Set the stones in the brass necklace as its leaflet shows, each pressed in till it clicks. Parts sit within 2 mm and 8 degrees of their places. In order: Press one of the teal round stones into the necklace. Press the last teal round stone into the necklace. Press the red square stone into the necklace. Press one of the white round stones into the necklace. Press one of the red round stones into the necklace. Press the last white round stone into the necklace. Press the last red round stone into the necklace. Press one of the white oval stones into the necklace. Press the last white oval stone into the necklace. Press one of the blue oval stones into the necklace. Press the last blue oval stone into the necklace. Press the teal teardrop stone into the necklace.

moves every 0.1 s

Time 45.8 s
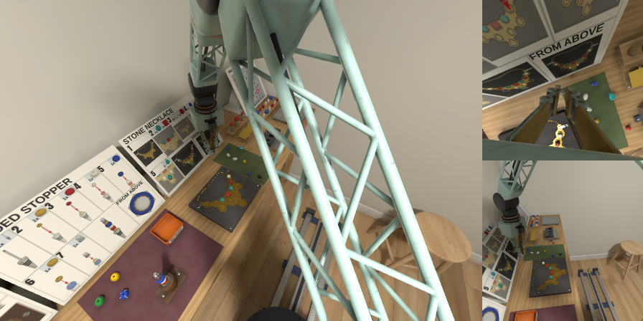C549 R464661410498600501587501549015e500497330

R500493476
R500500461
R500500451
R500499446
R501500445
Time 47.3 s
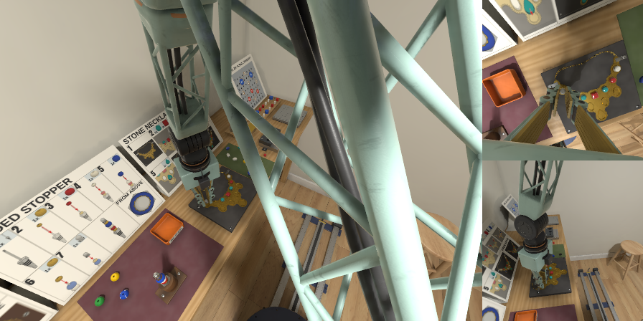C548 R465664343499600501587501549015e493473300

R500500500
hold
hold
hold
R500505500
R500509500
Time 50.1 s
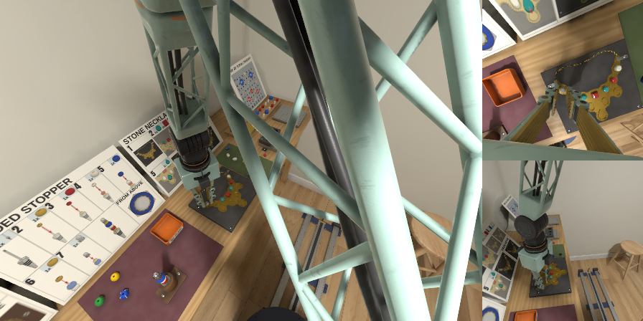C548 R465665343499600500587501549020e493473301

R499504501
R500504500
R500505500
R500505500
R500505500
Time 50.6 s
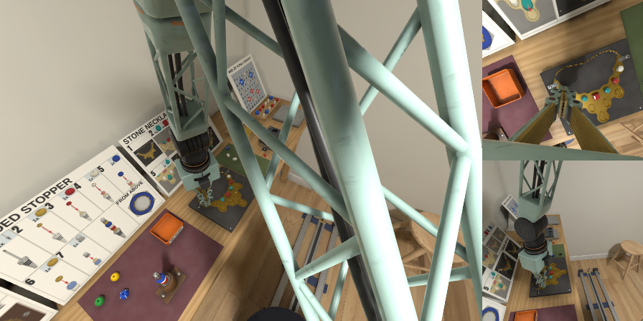C548 R464667343499600500587501549000e492475302

R500507500
R500508500
R500508500
hold
hold
R500499500
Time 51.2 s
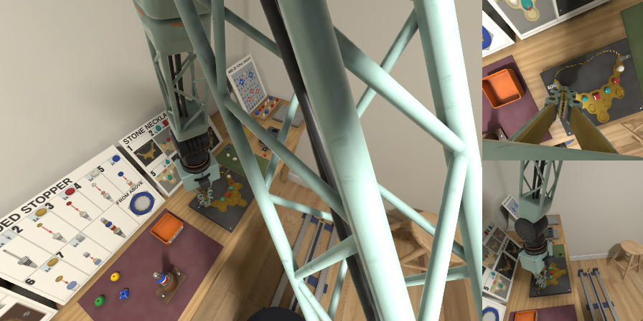C548 R464667343499600500587501549000e492475303

R501491502500500500520
R509485509500501500500
R519484520500503500500
R529490532500505500500
R536494540500505500500
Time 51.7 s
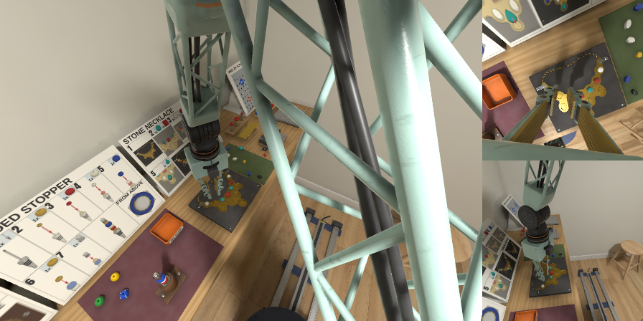C548 R473661353498600500590501544026e499472303

R540498544500506500500
R541500545500506499500
R540500544501506499500
R540501544501506499500
R541500544501506499500
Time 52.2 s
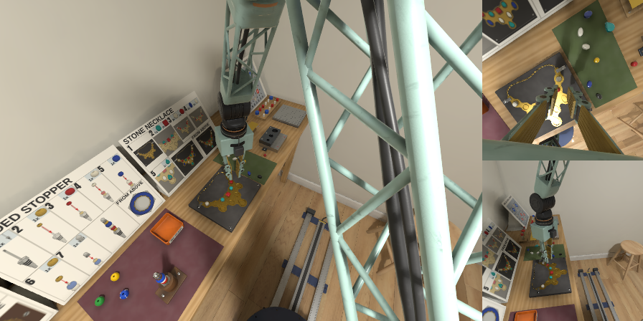C548 R494661376497600499594503535026e515476315

R540501544502506498500
R540501544502506498500
R540500544502506498500
R541500545502506499500
R540501544502506499500
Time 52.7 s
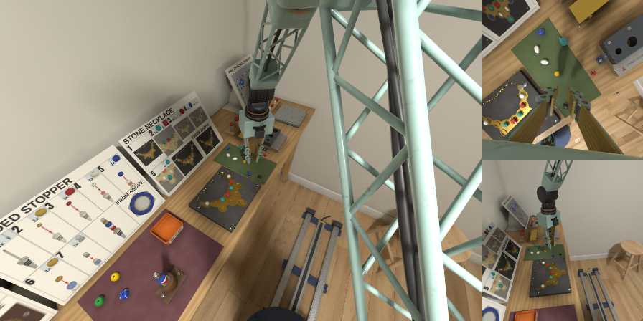C548 R515661398498600499597503524026e529483326

R540501544502506499500
R539501543502506498500
R532500535502505498500
R521500524502504499500
R510500512
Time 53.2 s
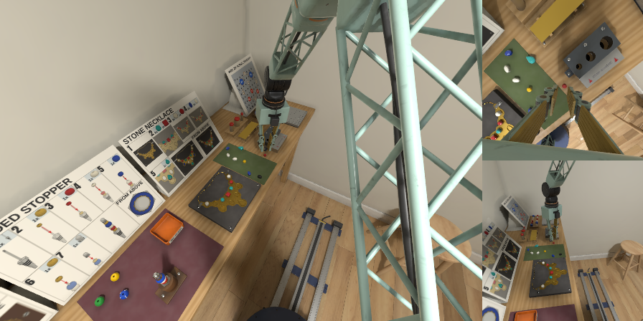C549 R531661416498600499599502516026e540490335

hold
hold
hold
R500514500
R500527500
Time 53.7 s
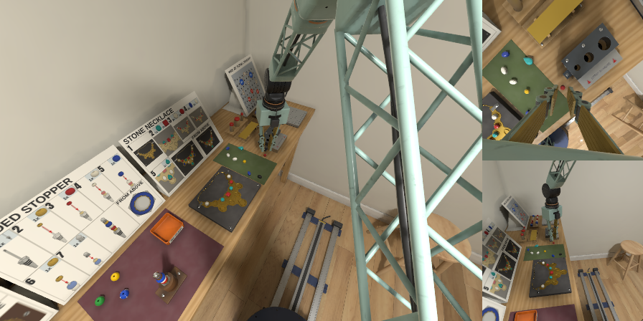C548 R531664417499600501599501516026e540491336

R500529500
R500519499
R500511499
R500510500
R500506500
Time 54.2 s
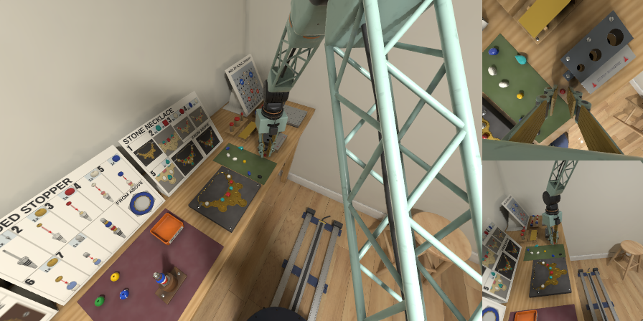C549 R531673416499600501599501516026e539497340

hold
hold
R500500500500500500474
hold
hold
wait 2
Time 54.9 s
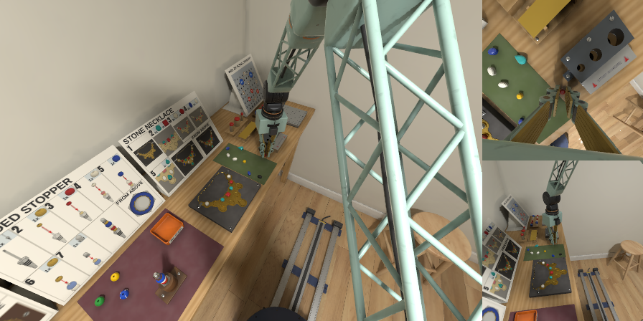C548 R531673416499600501599501516015e539497341

hold
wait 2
R500487500
R500475500
R500466499
R499471498499499500500
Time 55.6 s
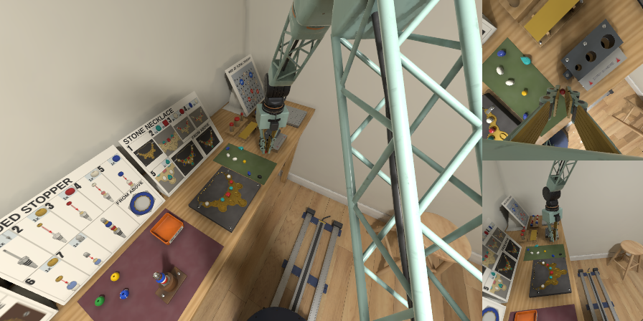C548 R531666416499600502599501516014e539492336

R492482490499495500500
R484494481499489500500
R474501469500483499500
R468500461499478499500
R465499457499476500500
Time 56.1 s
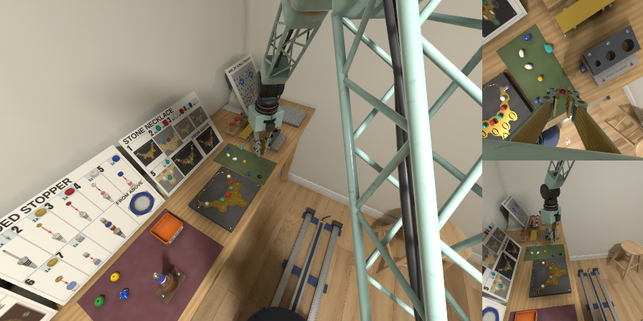C549 R522660405499600502592500538014e533484329

R464500456498476500500
R464501456498477501500
R465500457498477501500
R466499457498476501500
R465499456498476501500
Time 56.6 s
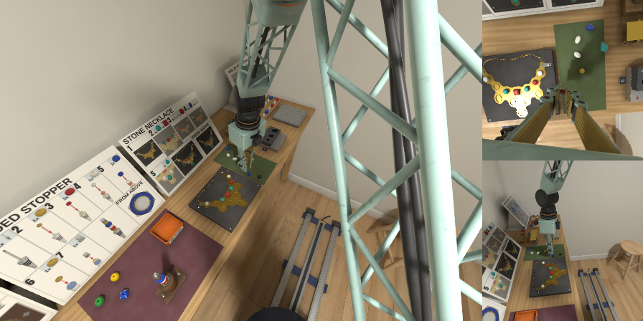C549 R503660382499600501568499574014e521477318

R464500456498476501500
R464500457498476501500
R465500457498476501500
R465501457498476501500
R464502456498476501500
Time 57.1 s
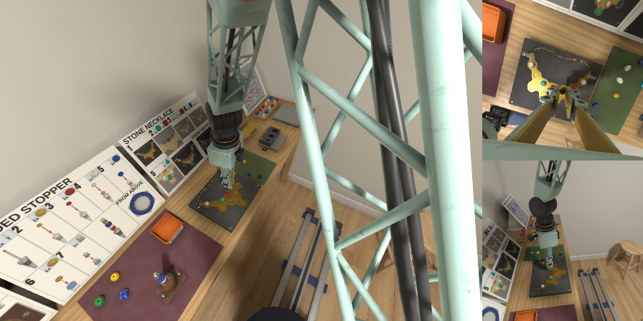C549 R485660359500600501530499595014e508472307

R466503458498477501500
R473508466498482501500
R481513477498487501500
R490511488498493501500
hold
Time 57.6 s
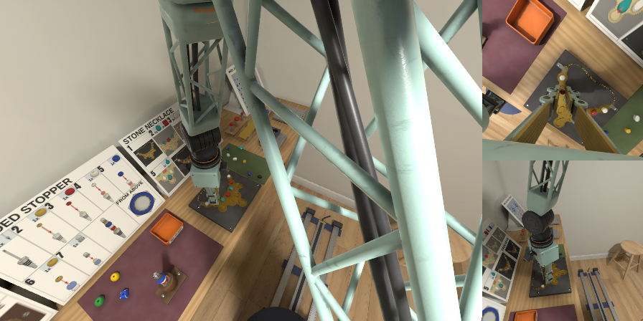C549 R473664344500600500501500600014e498472302

R500500500
hold
hold
hold
R500505500
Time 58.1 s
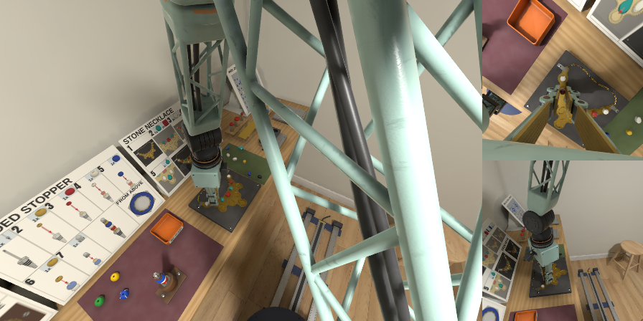C549 R473664344499600499502501600014e498472303

R500509500
R499510501
R500508500
R500506500
R500506500
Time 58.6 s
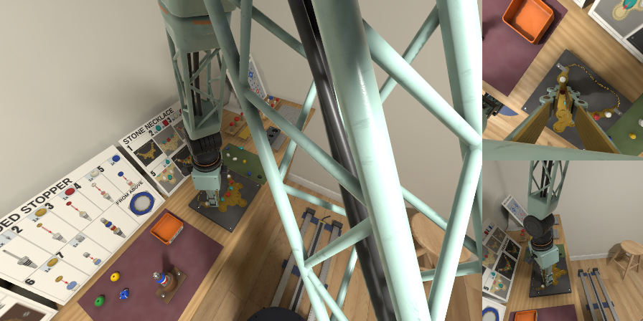C548 R473668344499600499502501600014e497475305

R500507500
R500508500
hold
hold
R500503500
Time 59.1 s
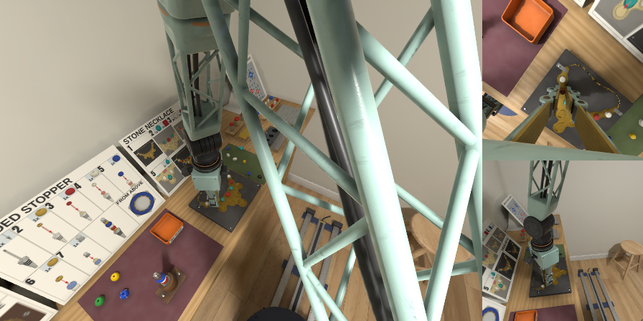C548 R473668344499600499502501600014e496475305

R500500500500500500510
R500500500500500500506
hold
hold
R500499500
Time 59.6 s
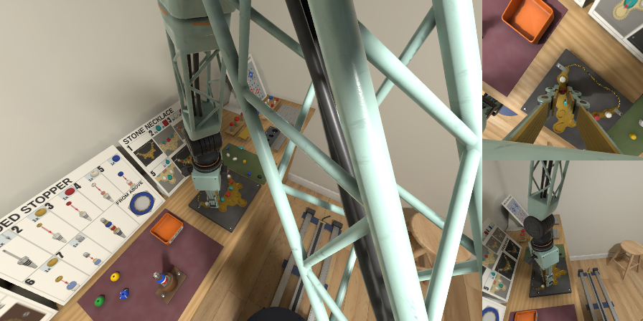C549 R473668344499600499502501600021e496475305

R500492500
R500485502500500500504
R503484511500499500500
R507488524500497500500
R511493538499495500500
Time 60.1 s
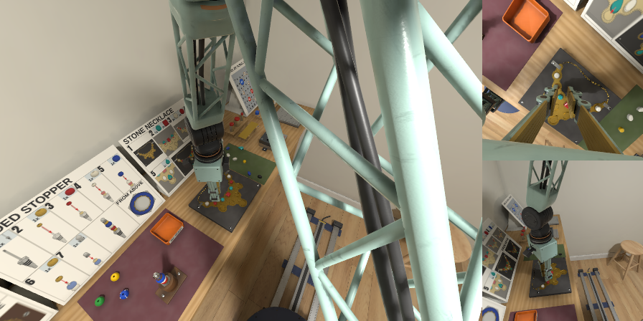C549 R475662351499600499499501600025e500472304

R514496548499494500500
R515499552500494500500
R516500552501494500500
R515500552502494500500
R515501553502494499500
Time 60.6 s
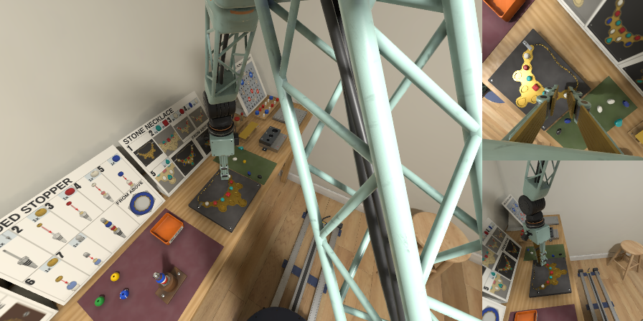C549 R482661377499600497488502599025e508479316

R515501552502494499500
R515501552502493499500
R515502553502493500500
R515503550502494500500
R512507541503496500500
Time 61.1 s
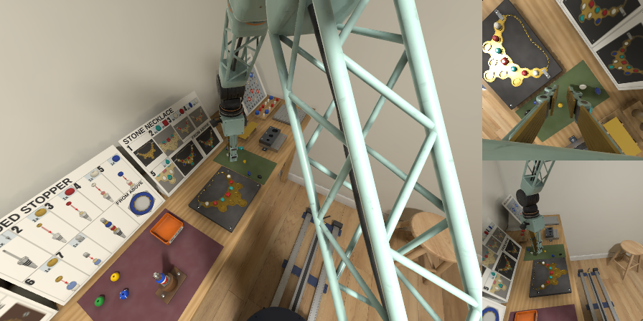C549 R490662404499600496476503597025e514490329

R508511528503497500500
R503509514
R501504504
hold
hold
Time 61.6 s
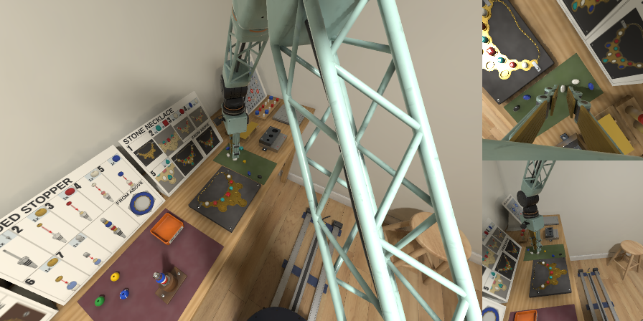C548 R492665409499600498474501597025e515494333

R500511500
R500520500500499500500
R500522500
R500514500
R500505500
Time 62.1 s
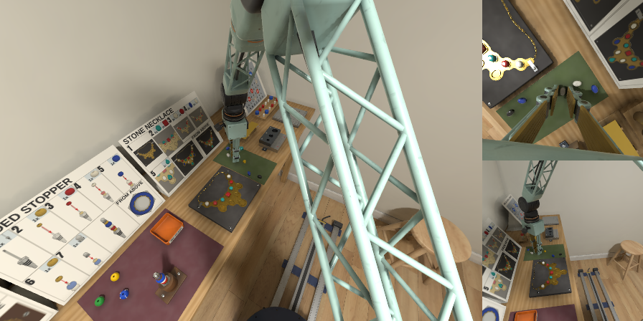C548 R492672409499600498473501596025e514498337

hold
hold
R500500499500500500475
hold
R500500500
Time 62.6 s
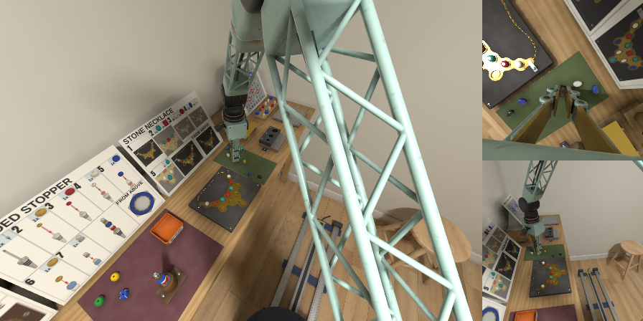C549 R492673409499600498473501596014e514498337

hold
hold
hold
R500487500
R500475498500501500500
R501471488500505500500
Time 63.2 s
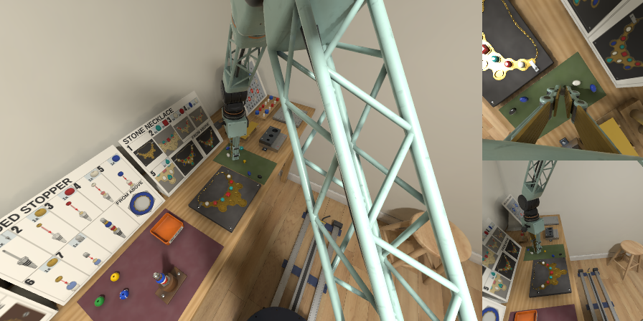C549 R492667409499600499474501597013e515495334

R501480476500510499500
R502488462500516499500
R503492453499520500500
R504497448499522500500
R504499448498522500500
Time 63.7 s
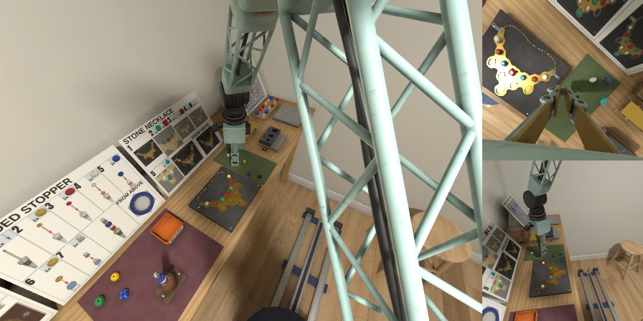C549 R493661389499600501503499600013e516482321

R504500447497522500500
R504500447497522500500
R503501448497522500500
R503503450498521500500
R503507459498517500500
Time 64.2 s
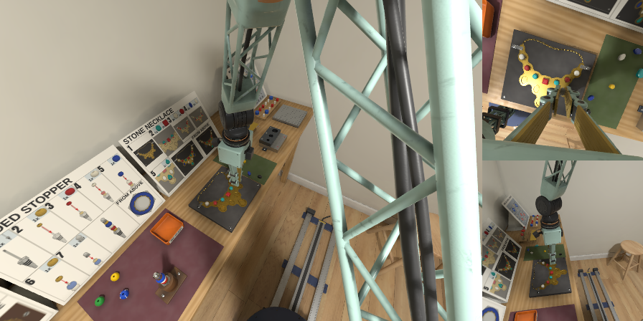C548 R495662363499600502542499591013e515472310

R502510471498512500500
R501508486497506500500
hold
hold
hold
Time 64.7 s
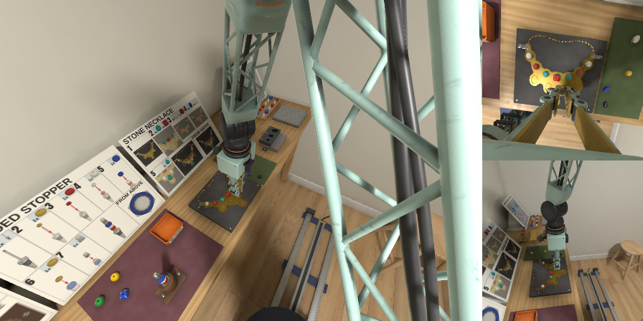C549 R496664355499600499552501586013e514472310

R500500500
hold
R500502500
R500507500
R499510501
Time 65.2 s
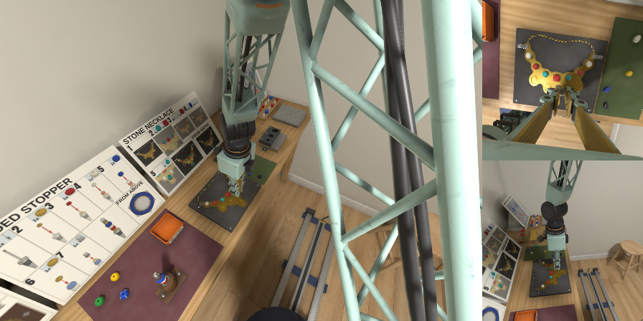C548 R496665355499600499551501586013e514473311

R499509500
R500507500
R501506500
R500505500
R500507500
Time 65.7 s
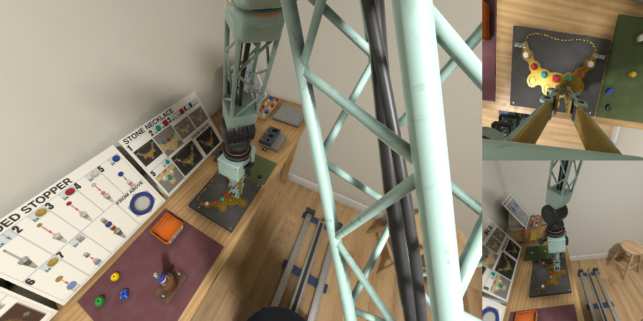C548 R495668355498600500551501586013e513475313

R500507500
hold
hold
R500503500
R500500500500500500510
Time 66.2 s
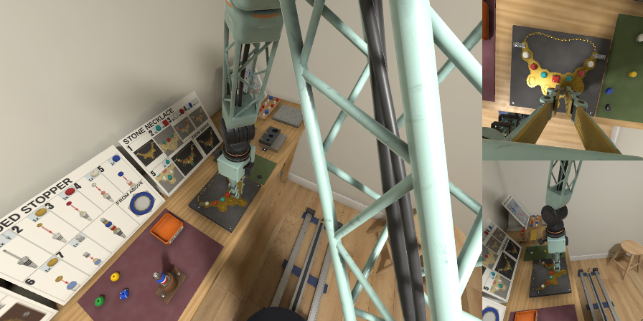C548 R495668355499600500551501586013e513475313

R500500500500500500506
hold
hold
R500498500
R500491500
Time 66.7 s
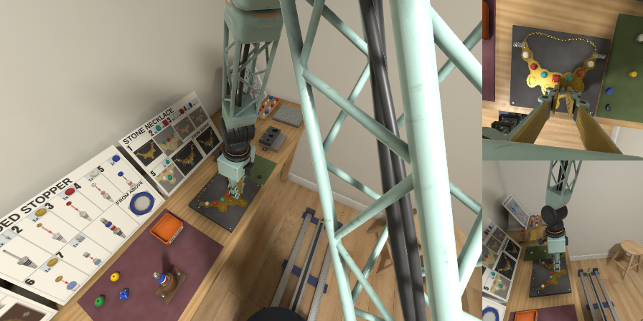C549 R495668355499600500551501586020e513475313

R499485502500500500505
R498484511500503500500
R495488522500505500500
R493493535499508500500
R491496544500511500500
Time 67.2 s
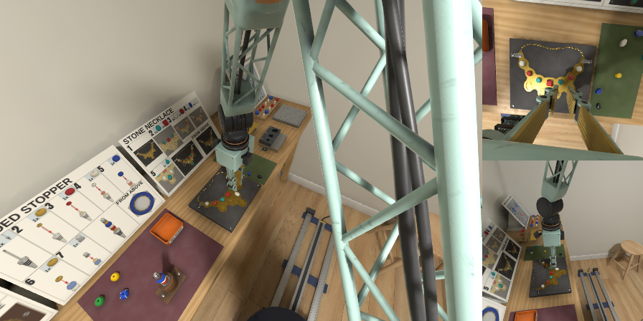C548 R494662363499600500557501582025e514473312

R490500550500512500500
R490501549501512500500
R490500550501511500500
R490500549502511500500
R490501549502512500500
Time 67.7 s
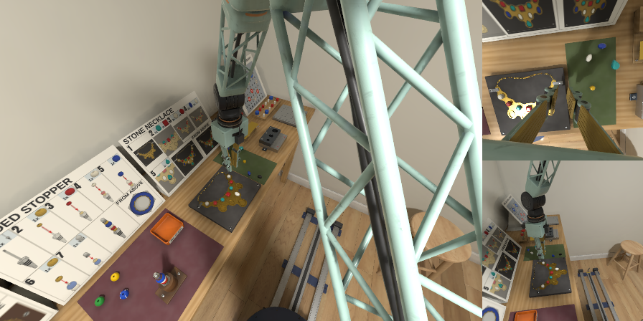C548 R489661389499600498573502568025e513483322

R489502549502512500500
R490502549502511501500
R490503547502511501500
R492507538503509501500
R494511527503506500500
